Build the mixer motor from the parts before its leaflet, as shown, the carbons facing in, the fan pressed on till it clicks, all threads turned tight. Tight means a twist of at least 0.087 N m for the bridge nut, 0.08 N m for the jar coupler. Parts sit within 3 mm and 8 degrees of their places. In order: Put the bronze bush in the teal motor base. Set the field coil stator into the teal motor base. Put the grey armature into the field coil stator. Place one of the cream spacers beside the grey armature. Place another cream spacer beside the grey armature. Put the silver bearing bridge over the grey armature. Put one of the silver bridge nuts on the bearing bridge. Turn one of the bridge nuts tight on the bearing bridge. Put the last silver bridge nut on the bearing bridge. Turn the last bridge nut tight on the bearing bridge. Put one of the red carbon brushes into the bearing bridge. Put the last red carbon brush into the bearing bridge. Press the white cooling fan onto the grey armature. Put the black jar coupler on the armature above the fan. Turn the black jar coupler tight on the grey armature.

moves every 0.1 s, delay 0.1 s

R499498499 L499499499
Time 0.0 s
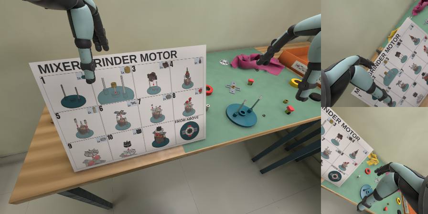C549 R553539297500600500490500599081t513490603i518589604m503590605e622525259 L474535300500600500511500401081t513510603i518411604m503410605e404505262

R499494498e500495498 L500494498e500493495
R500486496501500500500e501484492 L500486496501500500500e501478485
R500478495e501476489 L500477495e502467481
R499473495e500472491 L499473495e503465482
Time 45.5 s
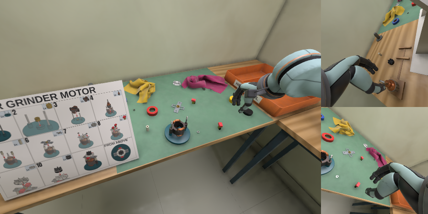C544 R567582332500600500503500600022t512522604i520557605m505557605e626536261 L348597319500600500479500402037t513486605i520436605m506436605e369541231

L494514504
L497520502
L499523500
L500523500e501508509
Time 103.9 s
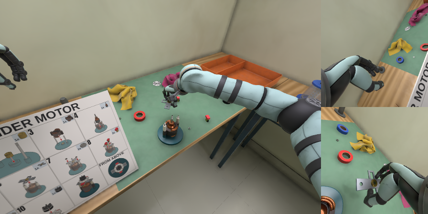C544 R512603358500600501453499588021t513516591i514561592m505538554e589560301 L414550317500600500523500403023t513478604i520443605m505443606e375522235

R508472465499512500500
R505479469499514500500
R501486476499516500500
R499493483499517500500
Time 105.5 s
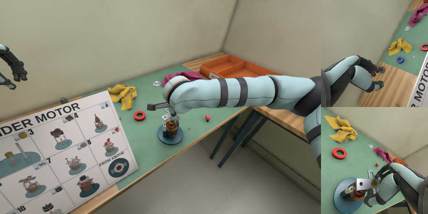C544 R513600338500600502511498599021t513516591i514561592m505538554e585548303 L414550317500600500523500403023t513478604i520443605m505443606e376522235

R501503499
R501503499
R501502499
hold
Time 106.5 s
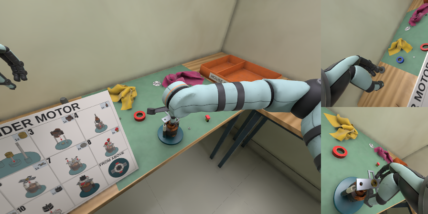C544 R513604338501600502510498599021t513516591i514561592m505538554e584552303 L414550317500600500523500403023t513478604i520443605m505443606e376522235

R501505499
R501504499
R501503498
R501503498
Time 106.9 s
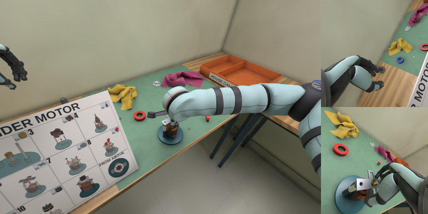C544 R513607338501600502510498599021t513516591i514561592m505538554e584553303 L414550317500600500523500403023t513478604i520443605m505443606e376522235

R501503499
hold
hold
hold
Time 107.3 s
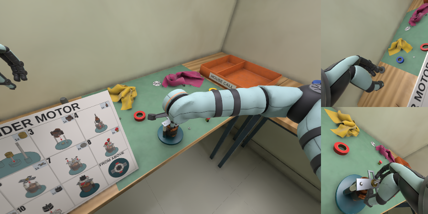C544 R513608338501600502510498599021t513516591i514561592m505538554e584554303 L414550317500600500523500403023t513478604i520443605m505443606e376522235

R500501499
R500503499500501501500
R501503499
R501502499
hold
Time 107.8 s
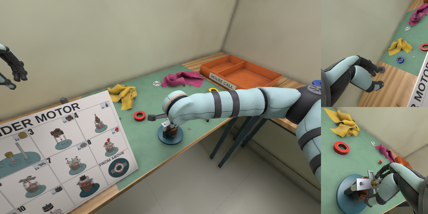C544 R513610338500600502511498599021t513516591i514561592m505538554e584555303 L414550317500600500523500403023t513478604i520443605m505443606e376522235

hold
Rt500501500i501497499
Rt500499500i500499500
Ri500501500
Rt500498500i500502500
Rt500497500i500503500
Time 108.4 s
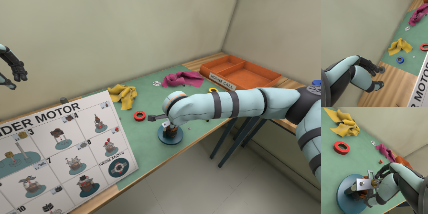C544 R513610338500600502511498599022t513515591i514562592m505538554e584555303 L414550317500600500523500403023t513478604i520443605m505443606e376522235

Rt499497500i499503500
Rt499496500i499506500m500499503
Rt499497500m500499505
Rt500498500m500499506
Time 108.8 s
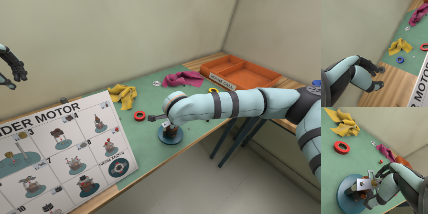C544 R513610338500600502511498599028t513511591i513567592m505537556e584555303 L414550317500600500523500403023t513478604i520443605m505443606e376522235

Ri500501500m500500505
hold
Rm500500502
hold
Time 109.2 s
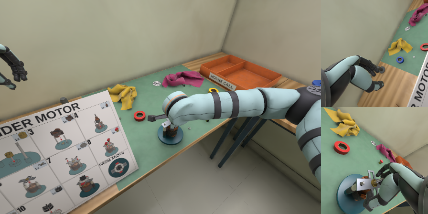C544 R513610338500600502511498599030t513510591i513569592m505537562e584555303 L414550317500600500523500403023t513478604i520443605m505443606e376522235

hold
R501490499
R501480499
R501470499
R503466499500499500500
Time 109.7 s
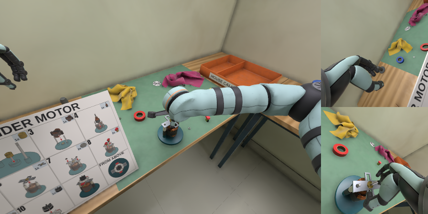C544 R513605338500600502511498599030t513510591i513569592m505536562e585553303 L414550317500600500523500403023t513478604i520443605m505443606e376522235

R511481503500493500500
R520502508500487500500
R526518511499484500500
R528525511499484500500
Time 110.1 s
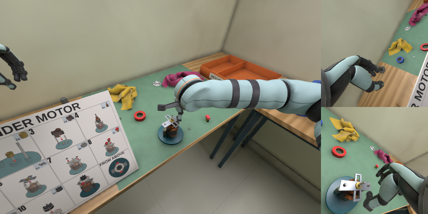C544 R521602341500600501494499600030t513510591i513569592m505536562e595553299 L414551317500600500523500403023t513478604i520443605m505443606e376522235

R527527511500484500500
R526527510500484500500
R525526509500484500500
R523524509500485500500
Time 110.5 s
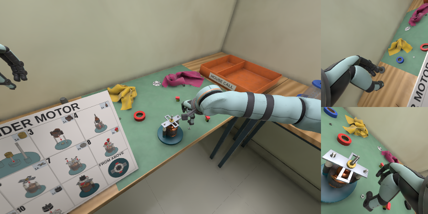C544 R532615346500600501470499595030t513510591i513569592m505536562e606561291 L414550317500600500523500403023t513478604i520443605m505443606e375522235

R518518507500489500500
R511511504500493500500
R506504502
R502500500
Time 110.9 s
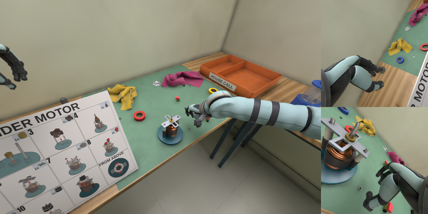C544 R537621349500600500459500591030t513510591i513569592m505536562e609563288 L414550317500600500523500403023t513478604i520443605m505443606e375522235

hold
hold
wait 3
R499499499
hold
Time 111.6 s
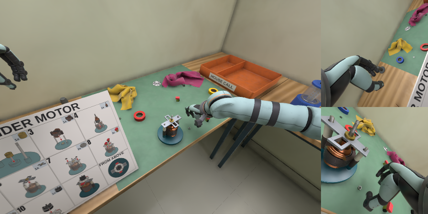C544 R537621349500600500459500591030t513510591i513569592m505536562e609563288 L414550317500600500523500403023t513478604i520443605m505443606e375522235

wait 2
Rt501506500i501494500
Rt501511500i501489500
Rt500504500i500498499
Rt500503499i500497499m500500498
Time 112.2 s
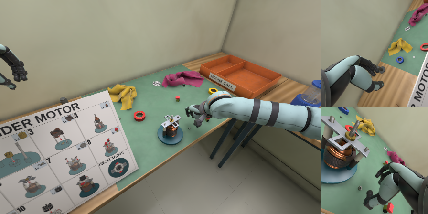C544 R537621349500600500459500591020t513517591i514562592m505536562e609563288 L414550317500600500523500403023t513478604i520443605m505443606e375522235

Rt500499500i500496500m500500501
Rt501500500i501496501m500500501
Rt501502500i501496500
Rt501504500i500498500
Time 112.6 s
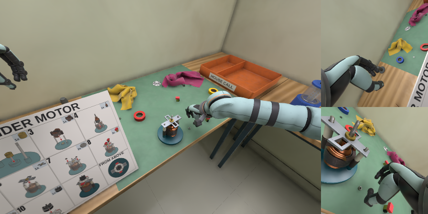C544 R537621349500600500459500591018t514517591i514559592m505536562e609563288 L414550317500600500523500403023t513478604i520443605m505443606e375522235

Rt500504500
Rt500500499i500499500
Rt500502499i501496499m500500498
Rt500501500i500499500m500501500
